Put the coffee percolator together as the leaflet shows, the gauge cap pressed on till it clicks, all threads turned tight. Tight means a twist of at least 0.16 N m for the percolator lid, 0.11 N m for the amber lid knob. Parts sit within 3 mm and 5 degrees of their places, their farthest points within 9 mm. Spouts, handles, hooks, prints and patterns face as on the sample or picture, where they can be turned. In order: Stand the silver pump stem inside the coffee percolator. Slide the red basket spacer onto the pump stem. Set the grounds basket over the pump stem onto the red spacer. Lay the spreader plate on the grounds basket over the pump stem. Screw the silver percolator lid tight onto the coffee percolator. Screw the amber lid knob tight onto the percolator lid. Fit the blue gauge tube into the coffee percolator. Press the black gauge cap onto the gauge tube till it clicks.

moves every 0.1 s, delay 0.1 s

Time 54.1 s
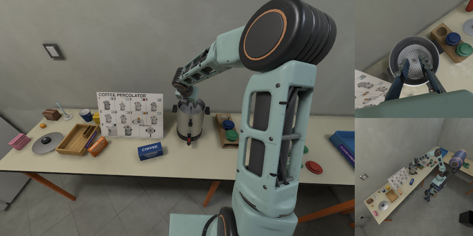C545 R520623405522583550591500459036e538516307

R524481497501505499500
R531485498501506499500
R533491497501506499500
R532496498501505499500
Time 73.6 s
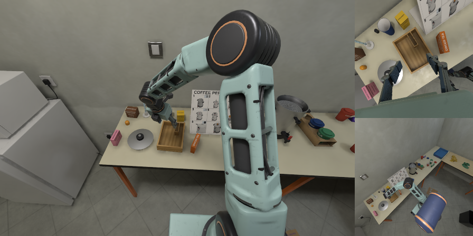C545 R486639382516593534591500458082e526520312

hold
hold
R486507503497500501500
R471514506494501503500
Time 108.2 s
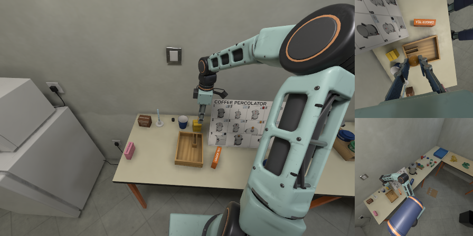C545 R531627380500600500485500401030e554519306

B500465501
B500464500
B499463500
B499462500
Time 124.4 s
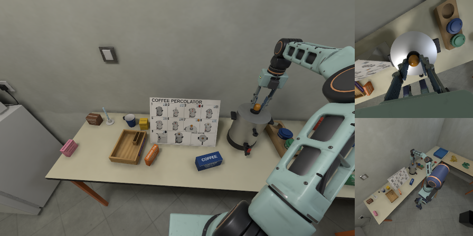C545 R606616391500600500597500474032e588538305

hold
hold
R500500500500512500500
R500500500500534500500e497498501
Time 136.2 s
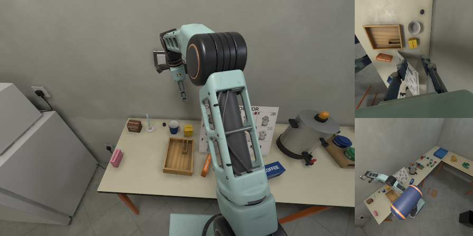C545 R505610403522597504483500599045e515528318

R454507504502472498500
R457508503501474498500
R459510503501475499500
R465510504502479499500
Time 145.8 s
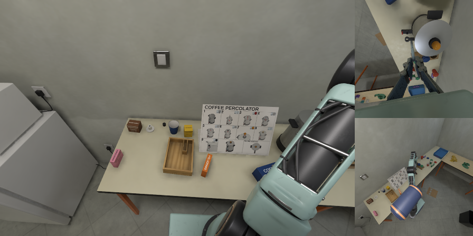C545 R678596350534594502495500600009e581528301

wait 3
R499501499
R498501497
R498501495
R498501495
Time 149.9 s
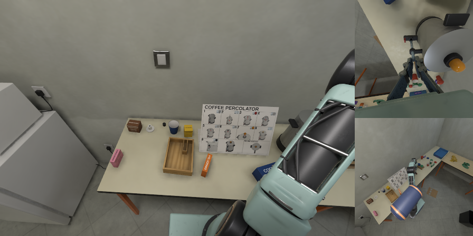C545 R677623346535594502495500600009e581529302

R499510500
R499510500
R499510500
R499510500
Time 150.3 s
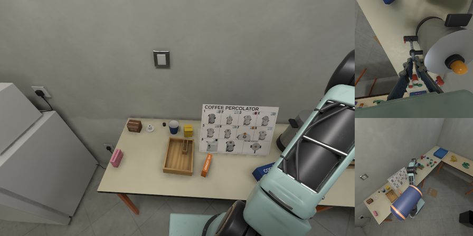C545 R677626345535594502495500600009e581530303

R499510500
R499510500
R499510500
R499509500
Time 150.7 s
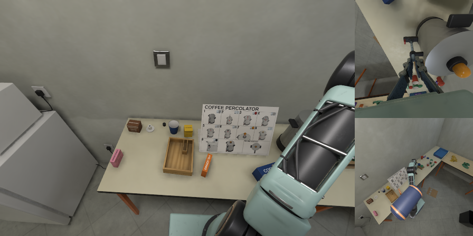C545 R677628346535594502495500600009e582530303

R499509500
R499510500
R499510500
R498510500
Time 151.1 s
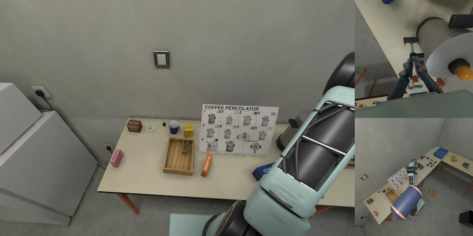C545 R677630346535594502495500600009e582531304

R498510500
R498510500
R499501500
hold
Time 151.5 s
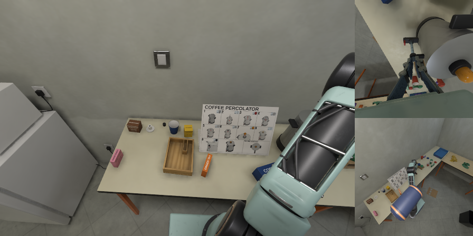C545 R677631346536593502495499600009e583531304

hold
hold
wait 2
R498501501500500501511
hold
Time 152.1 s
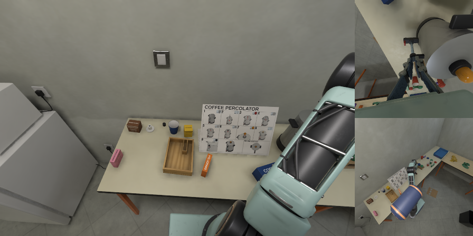C545 R676631345535594502495500600009e582531304

hold
hold
hold
hold
R499486500
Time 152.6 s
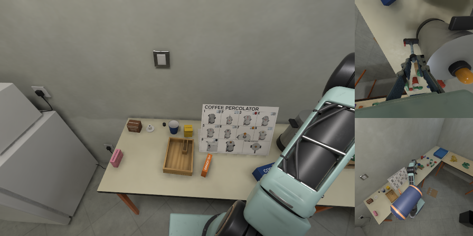C545 R676631346534594502495500600020e582532304

R497472501500500500538
R490467503500496501500
R480471507500491502500
R469474512499484504500
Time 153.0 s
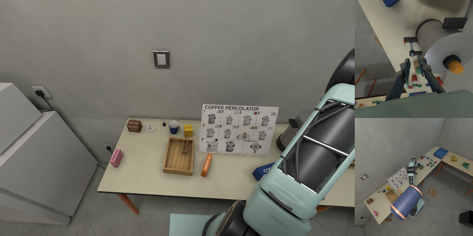C545 R674622346533594503492500600032e580528301

R459477516499479506500
R455479517498477506500
R454479517498475506500
R453479517497475506500
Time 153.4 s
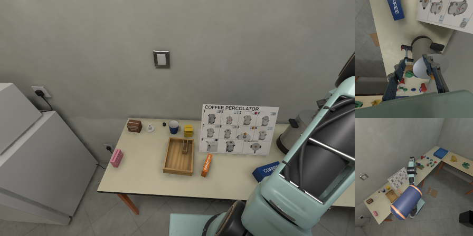C545 R658611353525596510464500593058e573519295

R453478517497475506500
R453479517496475506500
R454481517496476505500
R454483517496477505500
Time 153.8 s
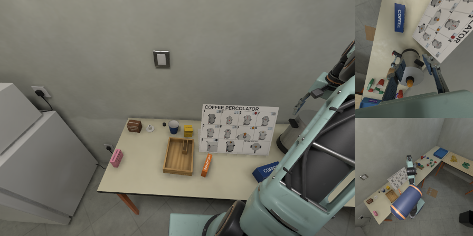C545 R637602360513598513432500573058e567514291

R454485516496477504500
R454488516495477503500
R452490517494477503500
R451493517494476503500
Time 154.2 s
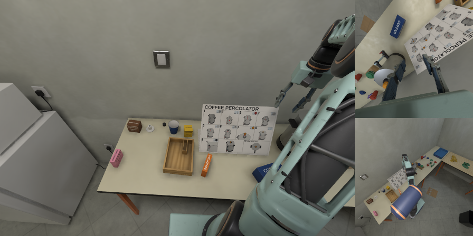C545 R617595367504599509411500545058e562513291

R451496516495476502500
R452498515495477502500
R452500515494477501500
R451504515494477500500
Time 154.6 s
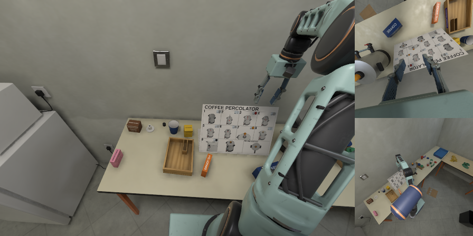C545 R595593375500600501401500510058e558513295

R450506515494476500500
R452508515495476500500
R452511515495476499500
R452513515495477498500
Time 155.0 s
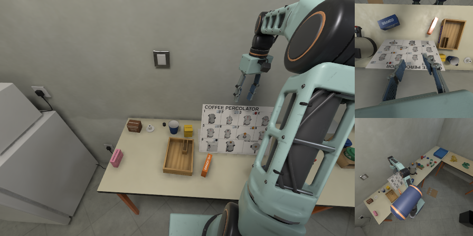C545 R573595382501600492404499474058e553516302

R451515514495477498500
R450516515495475497500
R452517514496475496500
R451518514496475496500e482515521
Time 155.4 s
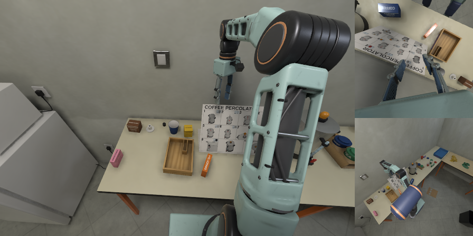C545 R552602388510599486419499441058e546521311

R452518514496476496500
R453518514497476496500
R453518514498476495500
R452519514498476495500
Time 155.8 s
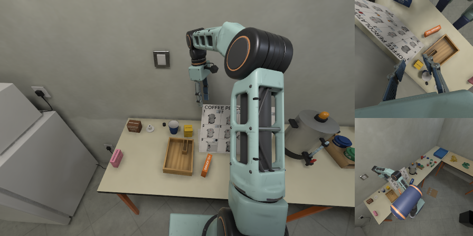C545 R531610394522597485447499415058e536528321

R453520515499476495500
R453521515499475495500
R454521515500475494500
R455524515501475494500
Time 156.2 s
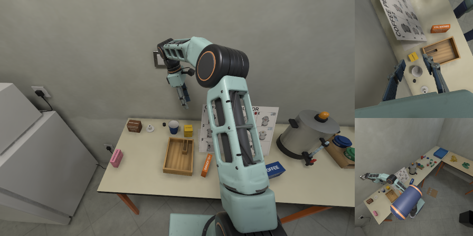C545 R510618401534594493482499402058e522538328

R456526515501476494500
R458527515501477495500
R462529515502477495500
R468530514503478496500
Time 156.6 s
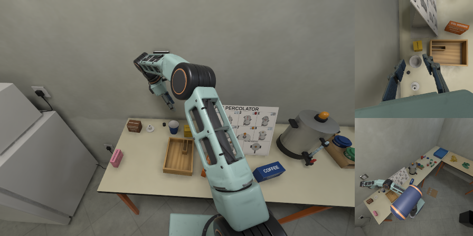C545 R490630408543590507518499402058e508549331

R473530512503480496500
R480531511503482497500
R483534510502482497500
R487538511503481497500
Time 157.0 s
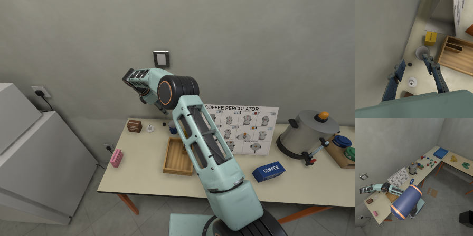C545 R478643414544587524548500412058e499556331

R488545511504479497500
R491546511504479497500e497513504
R493543510504481497500e499514504
R496534507503488499500
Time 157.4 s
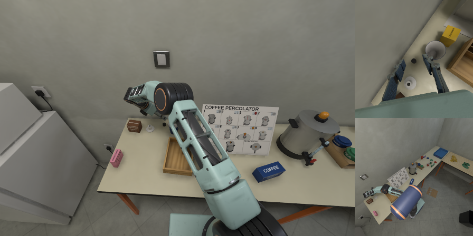C545 R473661419539583540572500430058e496562332

R499521504
R500510502
R501505501
hold
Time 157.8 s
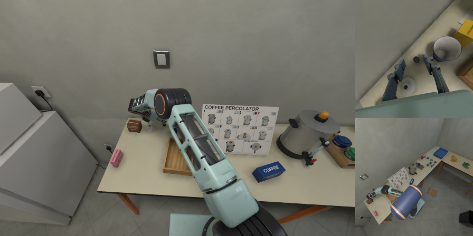C545 R472672421536581546579501438058e495567334

R501500500
hold
hold
R504508502500500499488
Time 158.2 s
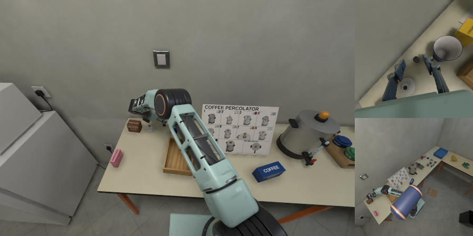C545 R472672421536581546579501438058e496567334

R507515504
R507519504
R505516504
R503516503
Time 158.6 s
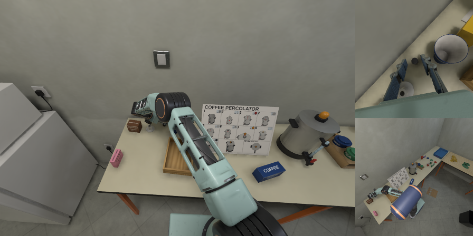C545 R474678422536581546579500438046e495571335

R503516502
R501510501
R500503500
hold
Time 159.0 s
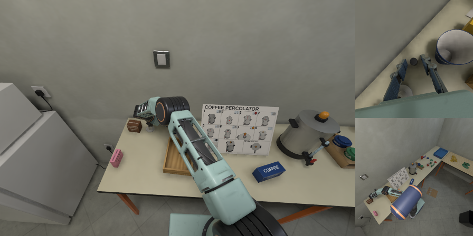C545 R475684423536581546579500438046e495576336

hold
R500500501499500500460
R500500500499500500460
R500500500500500500460
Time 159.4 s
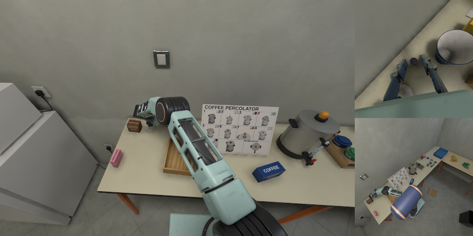C545 R475684423536581546579500438043e495576336

R500500500500500500461
hold
hold
hold
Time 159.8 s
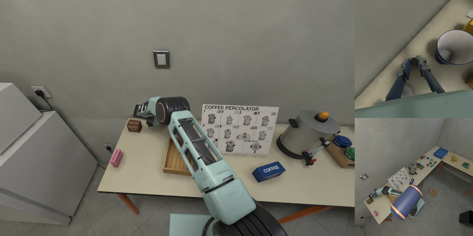C545 R475684423536581546579500438023e495577336

hold
R499487499
R498472498
R495461496500500500500
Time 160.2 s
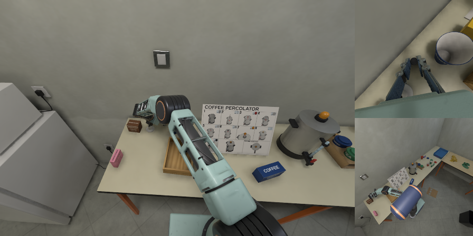C545 R475680423536581546579500438023e496575335

R493458494
R493463493
R497470493
R505473494
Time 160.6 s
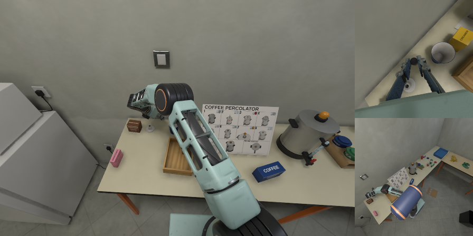C545 R472663420536581546579500438023e497562333

R511471494
R518470493500501500500e517472494
R523469492
R528467492
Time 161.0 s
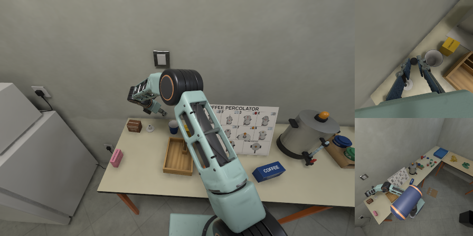C545 R478650417536581546578500438023e501550329

R532465492
R537465491
R539465491
R539466492
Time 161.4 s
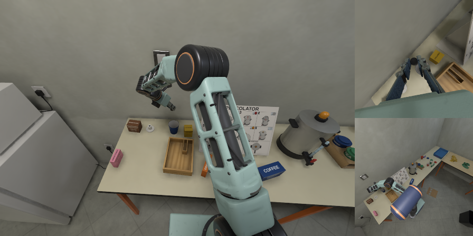C545 R493635413536581546578501438023e512534323

R539467492
R538470492
R537473493
R538475495
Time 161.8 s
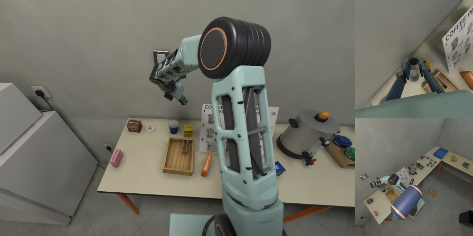C545 R510621409536581546578500438023e523522313

R539476496
R540477496
R540479497
R542481498
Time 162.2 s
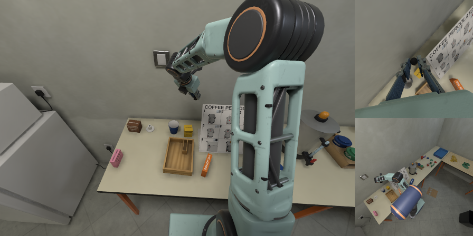C545 R527610407536581546578500438023e531514304

R541484500500501500500
R542486501
R542488501
R542490502
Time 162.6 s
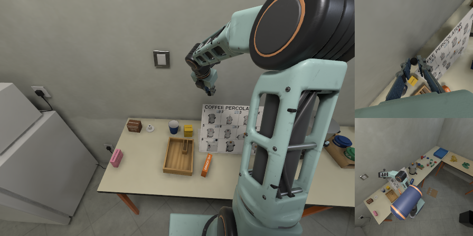C545 R546604407537581546578500437023e537511298

R542491503
R542493504
R543495505
R544497506500499499500
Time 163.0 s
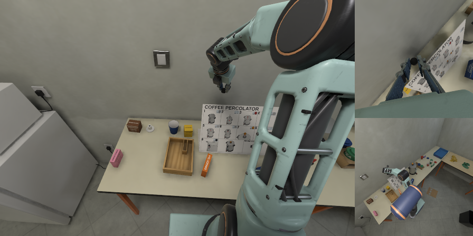C545 R564600408537581546578500437023e543510295

R542500506
R545501507
R546502508
R543503509
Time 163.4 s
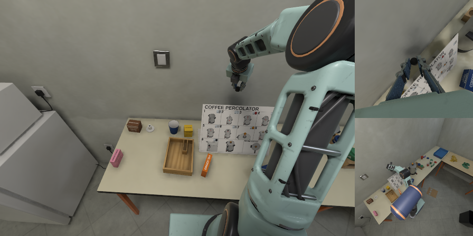C545 R584600411537581546578499438023e550512297

R536503507
R520502504501500500500
R506500501
R500499500
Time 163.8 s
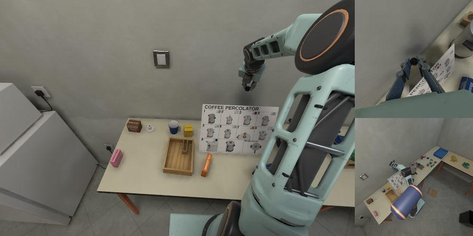C545 R596601413536581546579500438023e557515299

hold
hold
B496497500
B489492500
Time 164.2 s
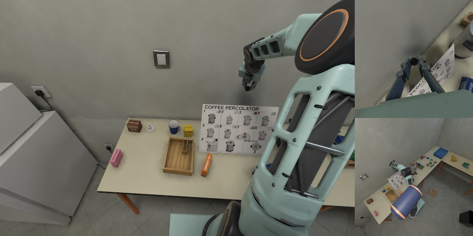C545 R596601413537581546578500438023e557515299

B480486501
B472481501
R500499499500499501500 B465476501
B460472501
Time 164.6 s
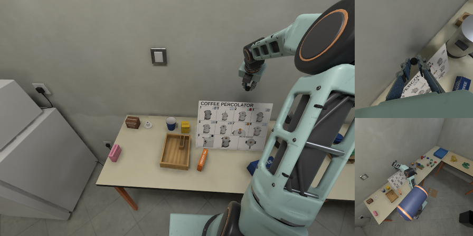C545 R596601413537581546579500438023e556515301

R501500499500500500500 B456469501
B451467501
B450466501
B450465501
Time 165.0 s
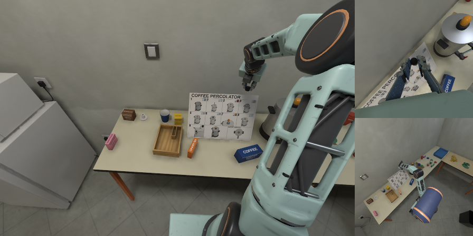C545 R596601413536581546579500438023e556515302

B450465501
B450465502
B453468502
B457470501
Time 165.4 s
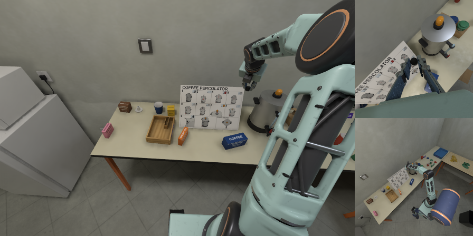C545 R596601413536581546579500438023e556515302

B463474501
R500500501 B470479501
B476484500
B484489500
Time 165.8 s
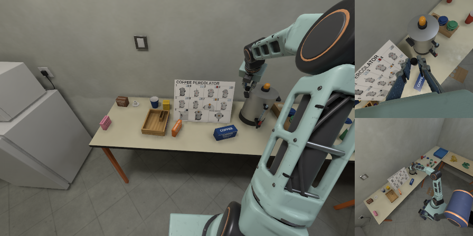C545 R596601413536581546579500438023e557515301

B492494500
hold
hold
hold
